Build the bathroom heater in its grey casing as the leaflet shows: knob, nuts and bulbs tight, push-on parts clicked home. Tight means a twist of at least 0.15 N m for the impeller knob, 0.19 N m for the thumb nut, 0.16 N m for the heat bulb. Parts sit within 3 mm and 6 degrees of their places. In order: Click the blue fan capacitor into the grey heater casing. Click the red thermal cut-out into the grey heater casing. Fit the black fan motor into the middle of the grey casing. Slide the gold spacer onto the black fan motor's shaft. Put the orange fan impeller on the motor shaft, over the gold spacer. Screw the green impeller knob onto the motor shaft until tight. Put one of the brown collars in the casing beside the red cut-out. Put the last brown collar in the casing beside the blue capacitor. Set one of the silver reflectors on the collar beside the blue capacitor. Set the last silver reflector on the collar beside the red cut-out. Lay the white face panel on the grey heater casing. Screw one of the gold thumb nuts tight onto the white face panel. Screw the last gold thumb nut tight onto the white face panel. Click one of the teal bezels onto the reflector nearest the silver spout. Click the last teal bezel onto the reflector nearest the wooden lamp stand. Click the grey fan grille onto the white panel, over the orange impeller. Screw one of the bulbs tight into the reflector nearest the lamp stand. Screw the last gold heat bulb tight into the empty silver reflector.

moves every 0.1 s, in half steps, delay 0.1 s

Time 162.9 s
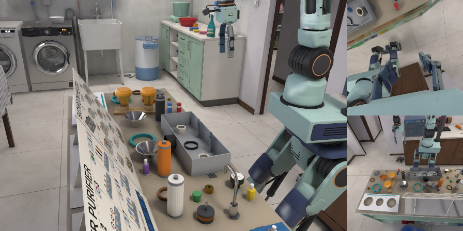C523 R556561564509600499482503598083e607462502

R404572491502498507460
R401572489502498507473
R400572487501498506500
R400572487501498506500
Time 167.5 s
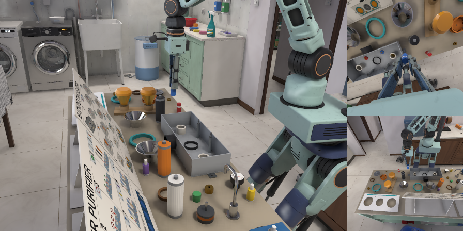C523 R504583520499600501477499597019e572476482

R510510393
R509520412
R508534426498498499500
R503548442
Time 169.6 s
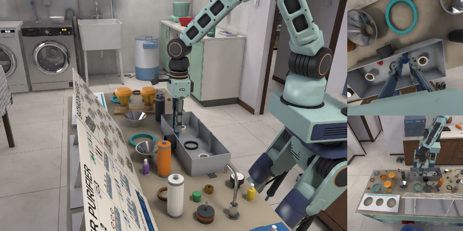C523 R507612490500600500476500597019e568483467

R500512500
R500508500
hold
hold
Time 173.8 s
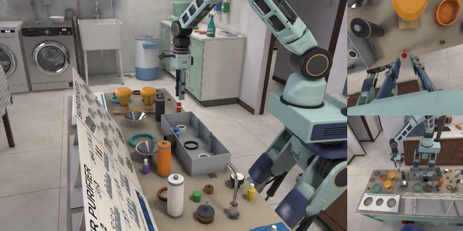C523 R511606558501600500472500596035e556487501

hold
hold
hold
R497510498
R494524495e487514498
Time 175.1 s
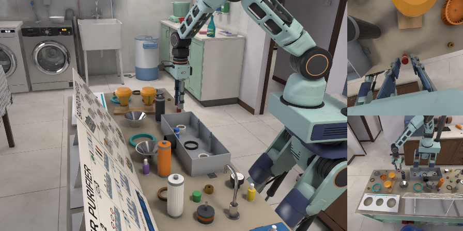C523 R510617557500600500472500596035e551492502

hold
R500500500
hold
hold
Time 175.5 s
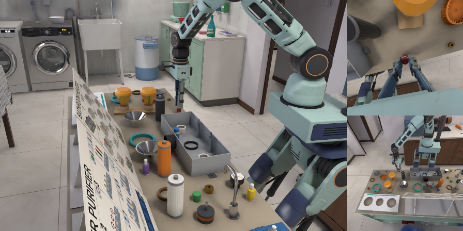C523 R510617557500600500472500596020e551492502

hold
R500498500
R500484500
R500466497
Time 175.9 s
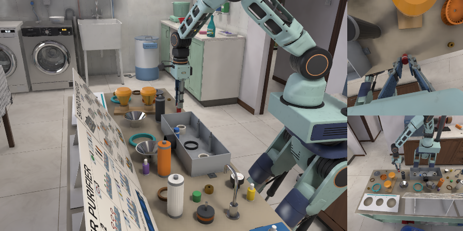C523 R510616557500600500472500596019e551492502

R500440490
R502422477
R504422455
R503434430e549460452
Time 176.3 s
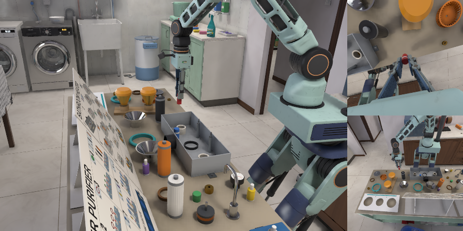C523 R510602554500600500472500596019e557485499

R503458405e548466443
R505480389498498499500e546472445
R505492384e544478451
R504498381e542482454
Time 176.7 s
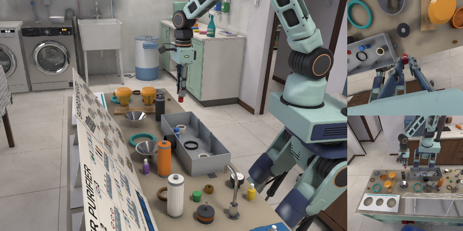C523 R512594532500600500471499596019e568477487

R505500379e541486456
R507502378e538488459
R505500376e537490460
R505500376497498500500e533494462
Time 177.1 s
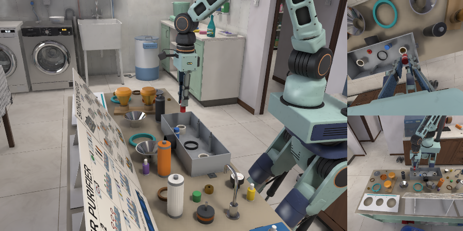C523 R513594505500600501471499596019e578474477

R505500379
R505500386
R504502398
R505508414
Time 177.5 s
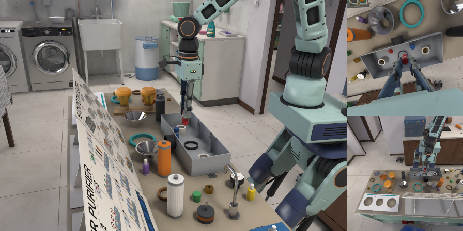C523 R515594480500600500470500595019e585473469

R503524430
R502538444500498500500
R500548463
R500550483e478522476
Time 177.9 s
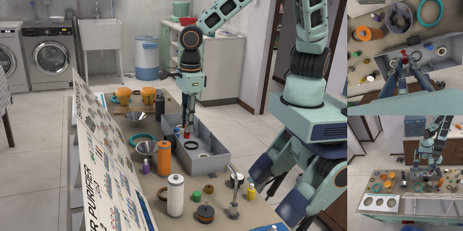C523 R515600465500600501469499595019e585476462

R501540496497500500500e482516484
R500526500
R500512500
hold
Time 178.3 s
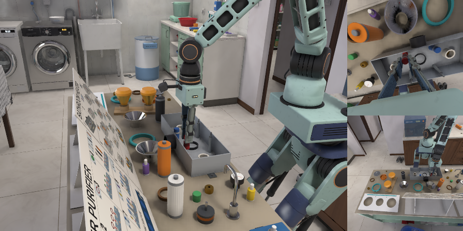C523 R515608464500600500470500595019e581480458

hold
hold
R502506501
R503514502
R502516501
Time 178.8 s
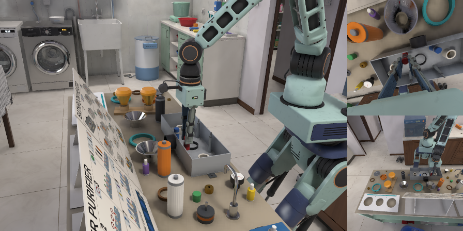C523 R516609464500600500469500595019e580480458

R500516500
R500516500
R500514500
R500512500
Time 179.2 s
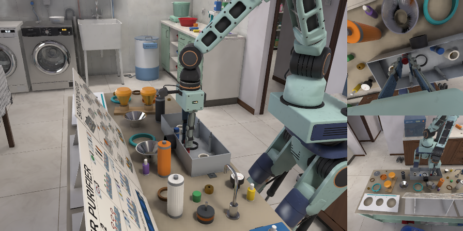C523 R516613464500600500470500595019e578481457

R500510500
R500506500
hold
hold
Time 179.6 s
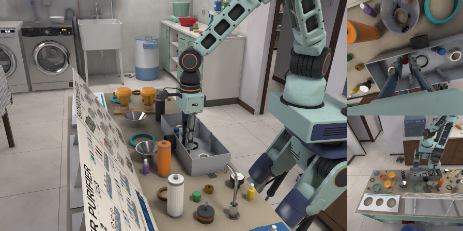C523 R516614464500600500470500595019e577482457

R500508500
R500516500
R500522500
R500528500
hold
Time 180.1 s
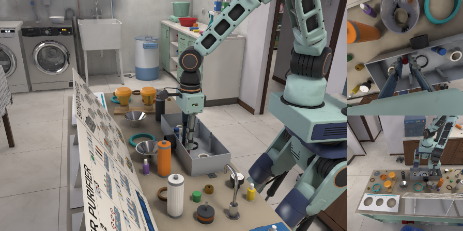C523 R516615464500600500470500595019e576482457

hold
R500522500
hold
R500520500
R500508500
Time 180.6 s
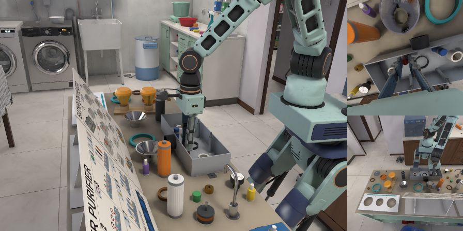C523 R516616464500600499470500595019e576483457

R500498500
R500496500
hold
hold
R500496500500500500511
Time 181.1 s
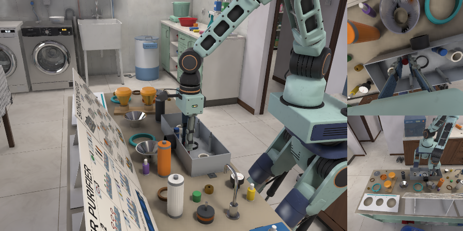C523 R516616464500600500470500595019e576482457

hold
hold
hold
hold
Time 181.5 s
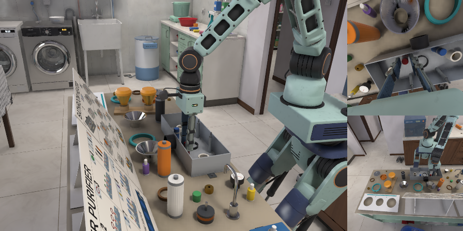C523 R516615464500600500470500595031e577482457

hold
R500484500
R501462498
R502434491
R504420475
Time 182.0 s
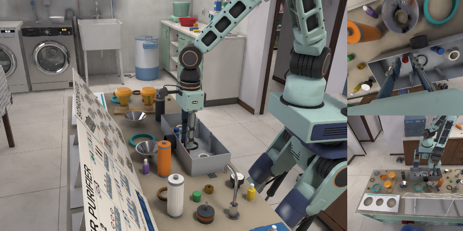C523 R516611464500600500470500595031e579480458

R508436439e546484489
R510466403501500498525e537502468
R514488378e526514455
R515498374500498500500e520520453
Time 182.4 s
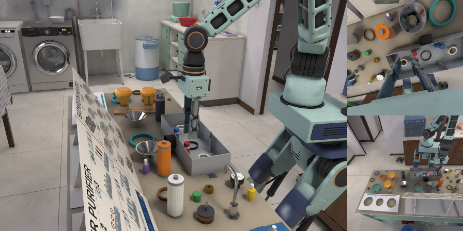C523 R517598452500600500470500595032e588477457

R515500374e516524452
R516502372e514528451
R516502372e512532451
R516500375e509536452
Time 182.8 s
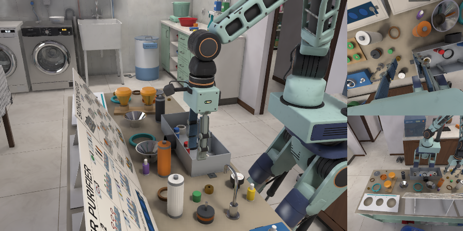C523 R521597424500600501469499595056e592482446

R513502385e506536455
R513510400
R508526429
R505540456
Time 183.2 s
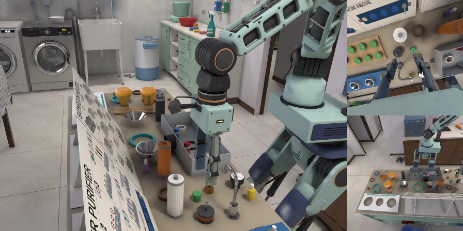C523 R524598399500600501469499595056e594491435

R502538481
R499526494
R500512500
hold
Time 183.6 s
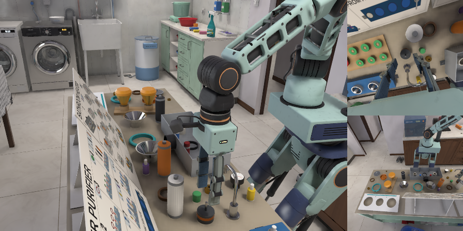C523 R525606393500600501469500595056e592496431

hold
R499512502
R499524504
R499534504
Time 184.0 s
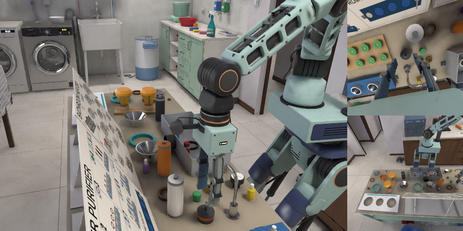C523 R525607393500600500469500595056e592496431

R499540502
R500542500
R500538500
R500530500
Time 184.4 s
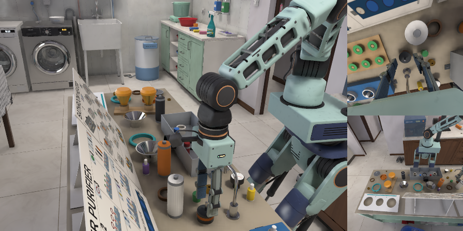C523 R525615393500600500469500595056e590499429

R500520500e500512493
Re502508494
R501502498500498500500
hold
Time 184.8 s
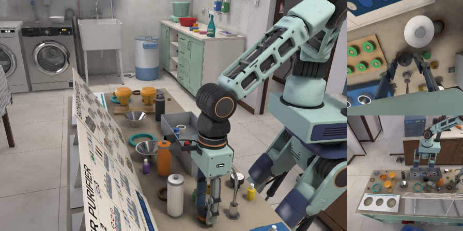C523 R525620393500600500469500595056e589502428

hold
R499500502500500500476
hold
hold
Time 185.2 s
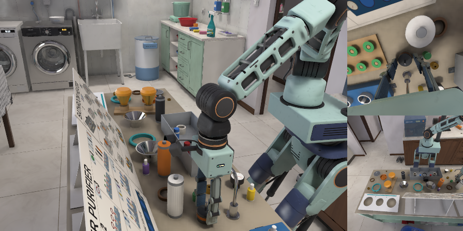C523 R524620393500600500468500595048e589502428

hold
hold
hold
R500496500
